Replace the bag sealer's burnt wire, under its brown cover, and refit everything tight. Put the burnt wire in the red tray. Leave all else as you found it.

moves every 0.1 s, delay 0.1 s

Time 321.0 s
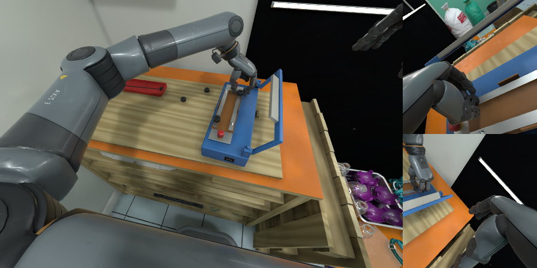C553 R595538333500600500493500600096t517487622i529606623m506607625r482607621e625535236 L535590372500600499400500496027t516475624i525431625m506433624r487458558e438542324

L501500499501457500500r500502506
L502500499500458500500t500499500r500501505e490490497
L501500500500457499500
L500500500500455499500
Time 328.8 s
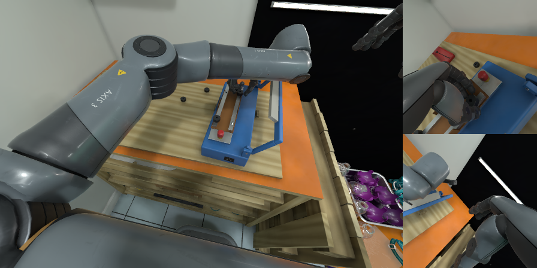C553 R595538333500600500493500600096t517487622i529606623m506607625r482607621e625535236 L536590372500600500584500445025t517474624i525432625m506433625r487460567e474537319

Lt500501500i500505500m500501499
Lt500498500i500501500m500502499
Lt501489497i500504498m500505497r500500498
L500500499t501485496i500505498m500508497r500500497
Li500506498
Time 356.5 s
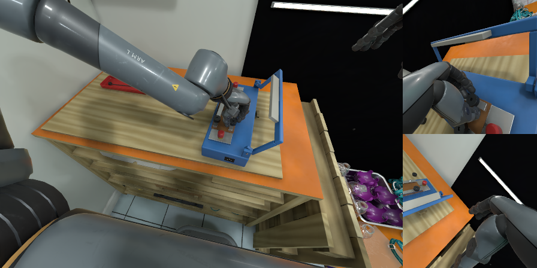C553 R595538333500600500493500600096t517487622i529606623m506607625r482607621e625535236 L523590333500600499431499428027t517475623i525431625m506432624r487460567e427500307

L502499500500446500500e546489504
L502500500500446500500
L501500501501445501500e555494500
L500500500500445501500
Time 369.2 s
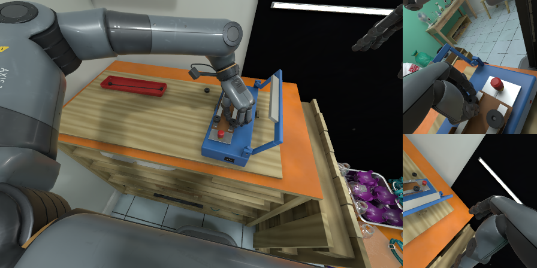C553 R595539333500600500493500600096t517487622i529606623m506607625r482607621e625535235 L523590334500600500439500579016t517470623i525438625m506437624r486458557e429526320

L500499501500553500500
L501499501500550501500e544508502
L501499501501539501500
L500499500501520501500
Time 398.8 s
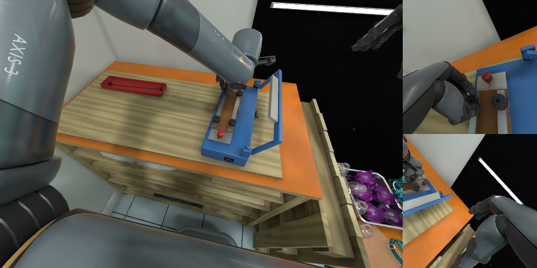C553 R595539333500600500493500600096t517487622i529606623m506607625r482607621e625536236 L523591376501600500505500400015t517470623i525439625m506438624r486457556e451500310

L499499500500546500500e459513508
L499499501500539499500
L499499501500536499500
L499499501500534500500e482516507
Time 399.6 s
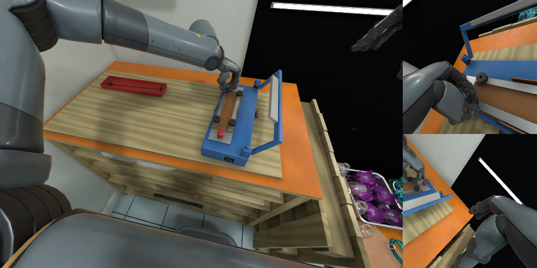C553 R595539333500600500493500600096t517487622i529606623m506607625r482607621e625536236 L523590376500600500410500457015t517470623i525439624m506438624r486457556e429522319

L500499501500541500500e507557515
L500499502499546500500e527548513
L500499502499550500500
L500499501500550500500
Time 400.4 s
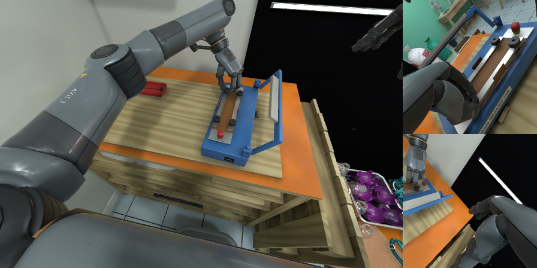C553 R595539333500600500493500600096t517487622i529606623m506607625r482607621e625535236 L522590376501600500426501568015t518470623i525438625m506438624r486457556e456543324

hold
L500498500500499501500t500480493i499512496m500509496
Lt500492498i500505499m500504499
L500498500500498501500t500501500i500499500m500499500
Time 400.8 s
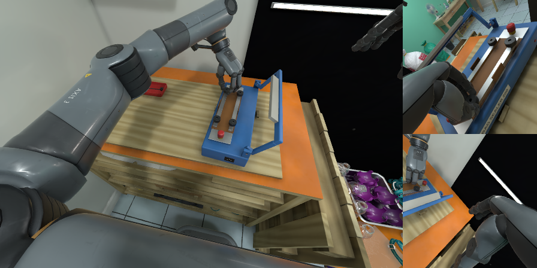C553 R595539333500600500493500600096t517487622i529606623m506607625r482607621e625535236 L522590376501600500427500568015t518470623i525438625m506438624r486457556e456543324

L500498500500495501500t500501500i500499500
L500499500500481501500t500501500i500498500m500499500
L500499500500466500500t500502500i500498500m500498500
L498500499500455500500t500503500i500497500m500496500
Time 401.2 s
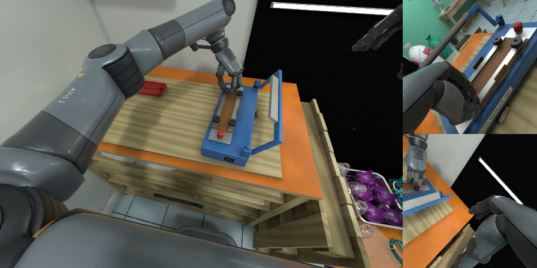C553 R595539333500600500493500600096t517487622i529606623m506607625r482607621e625535235 L522590376499600501414499552020t518472623i525435625m506436624r486457556e444543325

L499500499499449499500i500497499e446487493
L501500498500451499500t500501499e459474490
L501500498500456500500t500500499i500498500r500501502
L501500499500458499500t499500500m500499500r500501505
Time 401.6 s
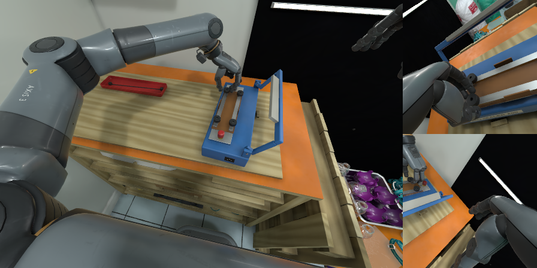C553 R595538333500600500493500600096t517487622i529606623m506607625r482607621e625535236 L523590376500600500400500491026t518475623i525432624m506433624r486457556e429537322

L501500500500459499500r500501505
L500500500500460499500r500501505e501479496
L501500500500457500500t499500501r500501505
L501500500500453500500r500501504
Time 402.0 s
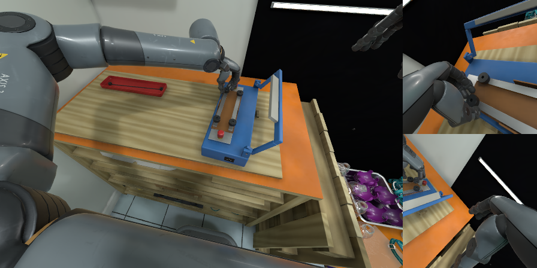C553 R595538333500600500493500600096t517487622i529606623m506607625r482607621e625535236 L522590376500600499430499428027t517475623i526431625m506432624r487459563e426526319

L502501500500450500500r500501503e524495505
L501500501500447500500
L501499501500446500500
L500500501500445501500e549501505
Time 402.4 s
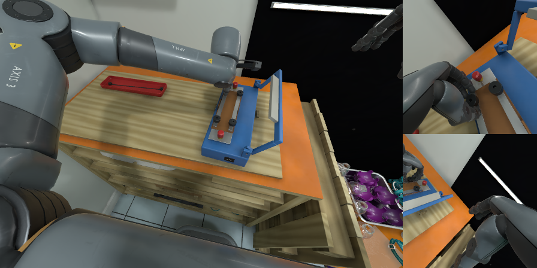C553 R595539333500600500493500600096t517487622i529606623m506607625r482607621e625535236 L523590376501600499499499400027t517475624i526431625m506432624r487460566e439525322

L500500500500445501500
L501499500500445501500
L501500499499447501500e553511495
L500502499499451501500e552509491
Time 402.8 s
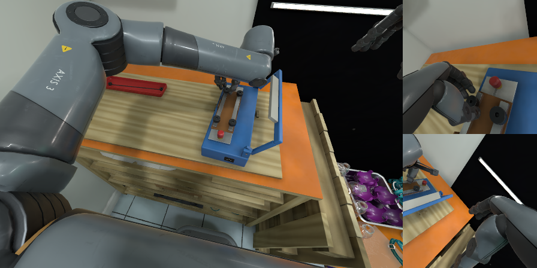C553 R595539333500600500493500600096t517487622i529606623m506607625r482607621e625535236 L523590377501600500573499431027t517475624i526431625m506432624r487460566e460529322

L500501498499465501500e539504490
L500500498499484500500
L499499499500496500500
hold
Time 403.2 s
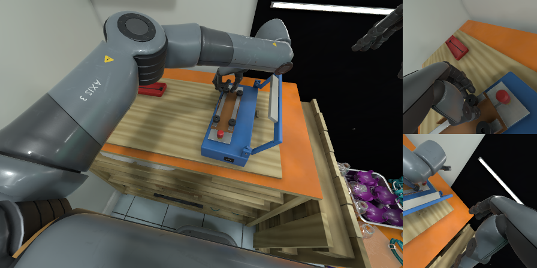C553 R595539333500600500493500600096t517487622i529606623m506607625r482607621e625535236 L523590377501600500594499467027t517475624i526431625m506432624r487460566e470530319

hold
Lt500495500i499506500m500505500
hold
Lt500495500i499506500m500505500
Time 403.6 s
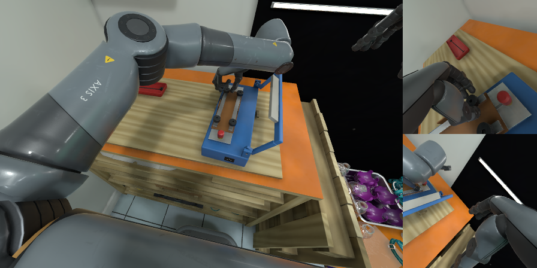C553 R595538333500600500493500600096t517487622i529606623m506607625r482607621e625535236 L523590377501600500594499467025t517474624i525432625m506433625r487460566e471530319

Lt500500499i500504500m500505500
Li500501500m500505500
Lt501493499i500504499m500501499
Lt501485497i499507498m500503498r500499498
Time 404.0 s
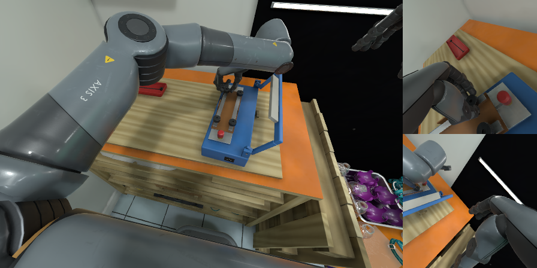C553 R595538333500600500493500600096t517487622i529606623m506607625r482607621e625535236 L523590377501600500594499467019t517473623i525436625m506438625r487460566e471530319

Lt502483496i499508497m500504497r500500497
L500500500500510500500m500505498
L500500500500528500500i499509497m500506497r500500497
L499499500500542500500t502485496m500507498r500500497e460483506
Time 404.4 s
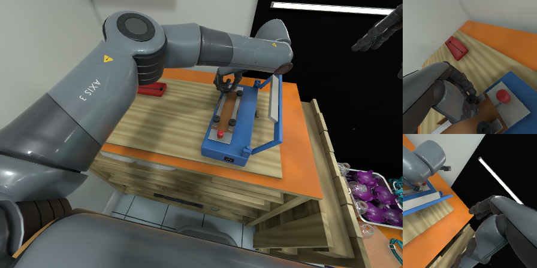C553 R595539333500600500493500600096t517487622i529606623m506607625r482607621e625535236 L523590376501600500592499461016t517470623i525436625m506438624r487460564e469529320

L499500500500550500500t502484495i499511497m500507497r500500497
L499500500500553500500t502482494m500508497r500500497e450487502
L499500500500554499500t502480493i499512496
L499500500500554499500r500499497e451497497
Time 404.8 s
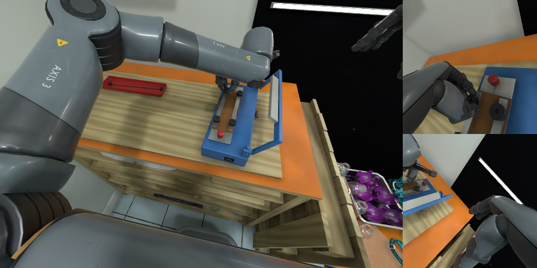C553 R595539333500600500493500600096t517487622i529606623m506607625r482607621e625535236 L523591376500600500535500406016t517470623i525437625m506438624r487460560e444522322

L499500500500554500500
L499500500500553500500t501480494
L499500500499553500500r500499499e470503494
L499500500499549499500e483497494
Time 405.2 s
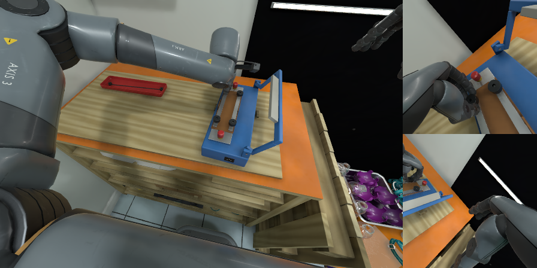C553 R595539333500600500493500600096t517487622i529606623m506607625r482607621e625535235 L523591376499600499455499411015t517469623i525437625m506438624r487459557e428523319

L499500501500543499500
L500499501500539499500
L500500501499537500500e501524507
L500500501500538500500e505538510
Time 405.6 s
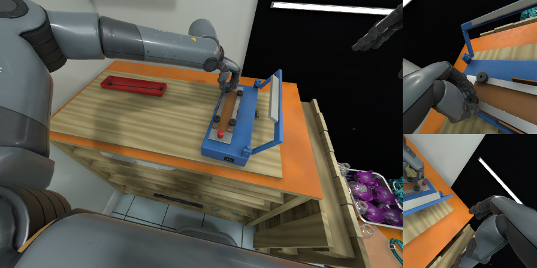C553 R595538333500600500493500600096t517487622i529606623m506607625r482607621e625535236 L522590376500600500410500456015t517469624i525437625m506438624r487458557e426528320

L500499501500540500500e513542510
L499500501499545500500
L499500501499551500500
L500500501500551500500
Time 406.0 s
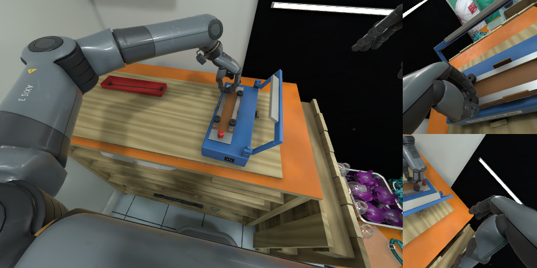C553 R595538333500600500493500600096t517487622i529606623m506607625r482607621e625535236 L522590376500600500402500519015t517469624i525436625m506438624r487458557e437542324

L500499501500546500500
L500500500500530500500
L500500500499512501500
hold
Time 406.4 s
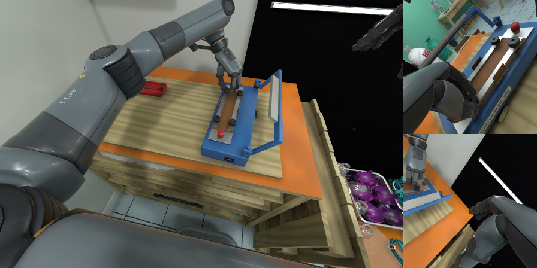C553 R595539333500600500493500600096t517487622i529606623m506607625r482607621e625535236 L522590376501600500427501568015t517469624i525436625m506438624r487458557e456543324

L500500500500500501500
hold
Lt500484495i499511497r500499500
L500499500t500493498i500505499m500503499
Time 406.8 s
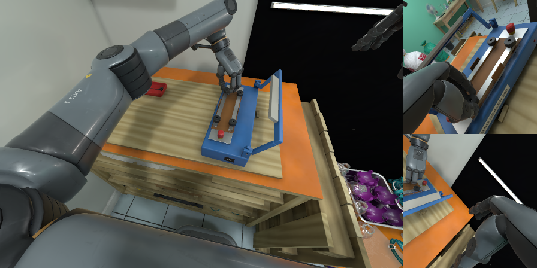C553 R595539333500600500493500600096t517487622i529606623m506607625r482607621e625535236 L522590376500600500427500569015t517469624i525436625m506438624r486457557e457543324

L500499500500499500500t500501500i500499500m500499500r500501500
L500499500500498500500t500501500m500499500r500501500
L500499500500497500500t500501500i500498500m500498500
L500500500500485500500t500502500i500498500m500498500
L500500500500468500500t500504500i500496500m500496500
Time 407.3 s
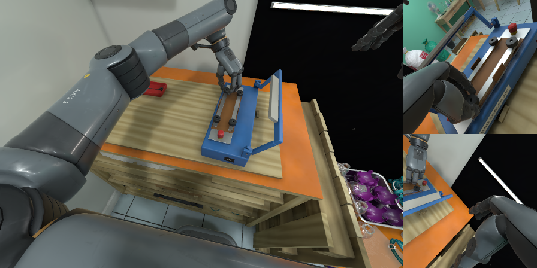C553 R595539333500600500493500600096t517487622i529606623m506607625r482607621e625535236 L522590376500600500425500566020t517471624i525434625m506436625r487458557e456543324

L499500499500456500500t500504500m500496500r500501505
L498500498500449500500i500499500r500502506e441491493
L500500498500450499500t500501500r500502506e455477491
L501499498500455499500r500500505
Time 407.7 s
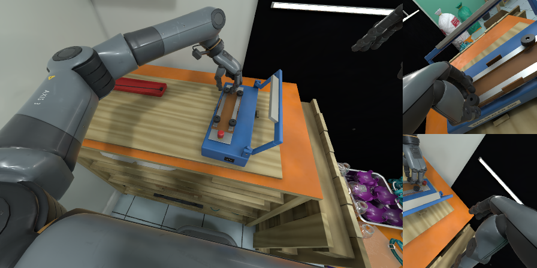C553 R595539333500600500493500600096t517487622i529606623m506607625r482607621e625536235 L522591376499600500400499503028t517476624i526431625m506432625r487460562e429540322

L501500499500458499500r500500504
L501500500500459499500
L500500500500460499500e498479496
L500500500500458500500
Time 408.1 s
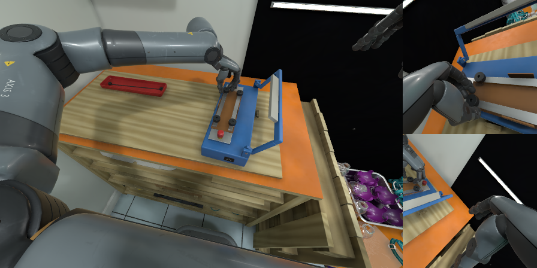C553 R595538333500600500493500600096t517487622i529606623m506607625r482607621e625535236 L522590376500600499418499442028t517476624i525431625m506432625r487460566e424530320

L501500500500454500500
L502501500500450500500e522496505
L501500501500447500500
L501499501501446500500
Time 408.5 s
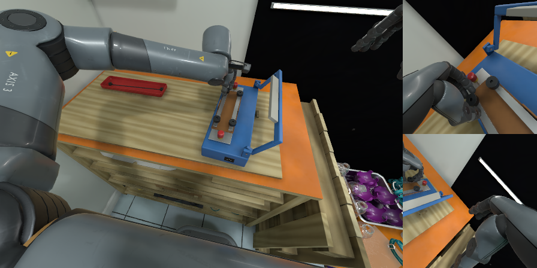C553 R595539333500600500493500600096t517487622i529606623m506607625r482607621e625535236 L523591376501600499466499406028t517476624i525431625m506432625r487460566e429528321

L501499501501445501500e549501506
L500500501500445501500
L500501500499445501500e553506499
L500501499499446500500
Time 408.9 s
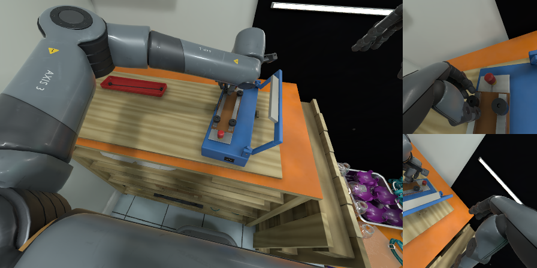C553 R595539333500600500493500600096t517487622i529606623m506607625r482607621e625535236 L522591377501600500554499416028t517476624i525431625m506432625r487460566e453529323

L500500499499451501500e551505491
L500501498499461501500e544500489
L501499498500480501500
L500499499
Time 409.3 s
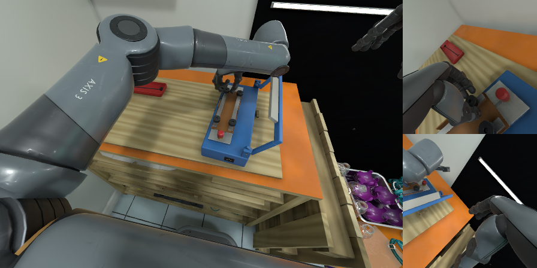C553 R595539333500600500493500600096t517487622i529606623m506607625r482607621e625535235 L523591377501600500594499466028t517476624i525431625m506432625r487460566e470531320

hold
hold
Lt500494500i499507500m500505500
hold
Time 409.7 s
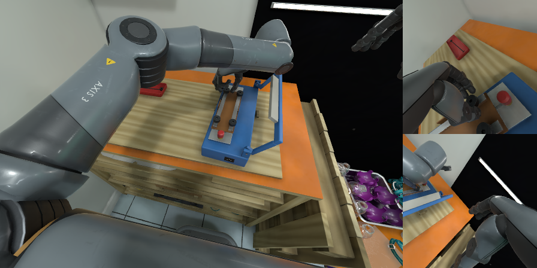C553 R595539333500600500493500600096t517487622i529606623m506607625r482607621e625535236 L523591377500600500594500467028t517476624i525431625m506432625r487460566e471531320

Lt500494500i499508499m500505500
Lt500499500i499506500m500505500
Lt500494498i500505498m500503499
Lt501486495i499508497m500505497r500499498
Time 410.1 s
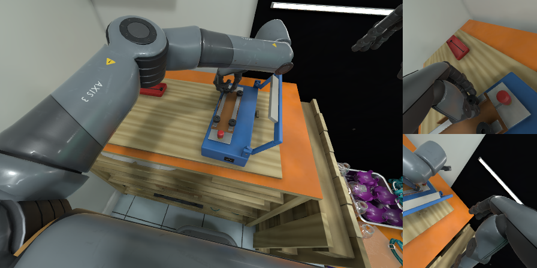C553 R595539333500600500493500600096t517487622i529606623m506607625r482607621e625535236 L523590377500600500594500467018t517472624i525438626m506437625r487460566e470531320

Lt502478493i499510496m500507496r500500497
Li499511496m500508496r500500497
L500499499500507499500r500500497
L499499500500524499500r500500497e476487505
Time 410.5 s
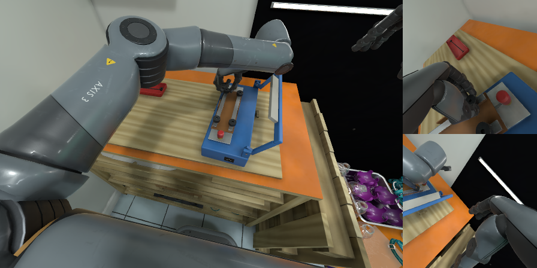C553 R595539333500600500493500600096t517487622i529606623m506607625r482607621e625535235 L523591377500600500594500466015t517470623i525438625m506437624r487460563e469530320

L499499500500540500500r500500497
L499499499500549500500r500500497
L499500500500553500500e450486502
L499500500500554500500r500499498
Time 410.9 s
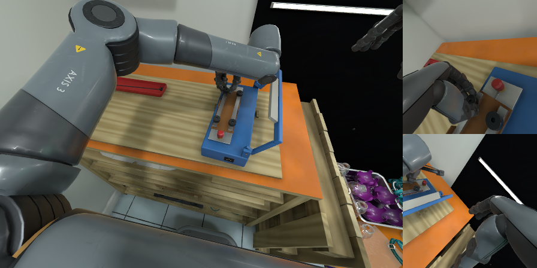C553 R595539333500600500493500600096t517487622i529606623m506607625r482607621e625535236 L523591376500600499556499417015t517470623i525439625m506438624r487460559e450524322

L499499499500554499500
L499500500500554499500e452500495
L498500500500554499500r500499499
L498499500500553500500
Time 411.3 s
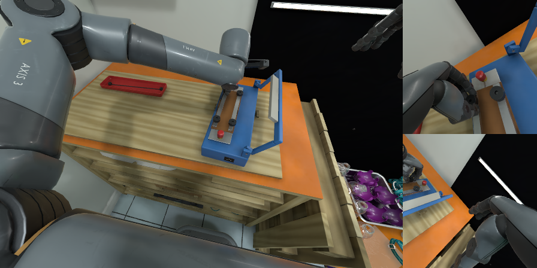C553 R595539333500600500493500600096t517487622i529606623m506607625r482607621e625535235 L523591376500600499478499402015t517470623i525439625m506437624r487459558e431523320

L498500500500551500500e480498494
L498499501500545499500
L498499501500539499500
L499499501500538500500e499524506
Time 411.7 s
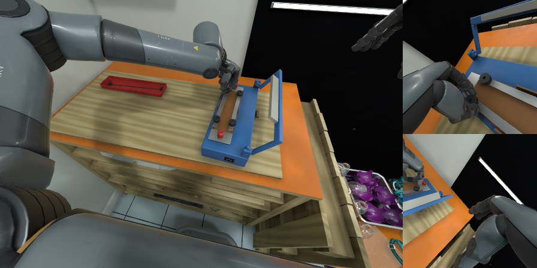C553 R595539333500600500493500600096t517487622i529606623m506607625r482607621e625535236 L523591376500600500419500441015t517469623i525438625m506437624r487458557e425525319

L499499502500540500500e504541510
L499499502499541499500e512549510
L499499502499545500500
L499500502499550500500
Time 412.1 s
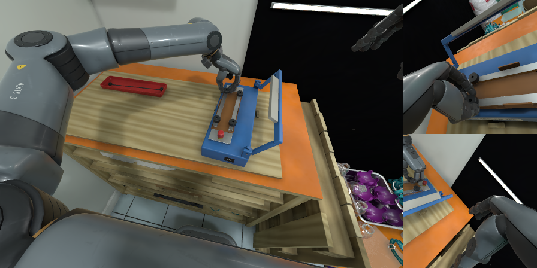C553 R595538333500600500493500600096t517487622i529606623m506607625r482607621e625535236 L523590376500600500400500498015t518469623i525438625m506437624r487458557e432542323

L499500502499550500500
L499499502499546500500
L499500501499533500500
L500500500500514500500
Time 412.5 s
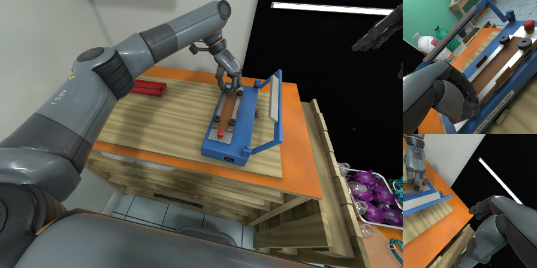C553 R595538333500600500493500600096t517487622i529606623m506607625r482607621e625535236 L522590376500600500423500564015t518469623i525438625m506437624r487458557e455544325

L500499500500503500500
Lt500482494r500499499
hold
Lm500508497
